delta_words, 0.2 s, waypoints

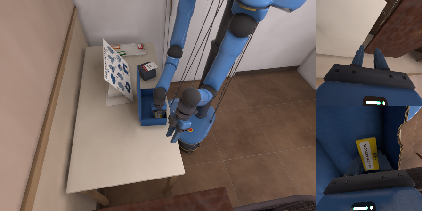R 27 985 644, 0 100 0, 100 0 6, 47. L 81 729 357, -28 89 -36, 46 -20 -86, 32. Base. Camera 1002, 2 80 59, 100 -3 0

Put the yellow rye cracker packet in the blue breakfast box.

R down 1 tipaway 0 open 15 L right 0 B500500500
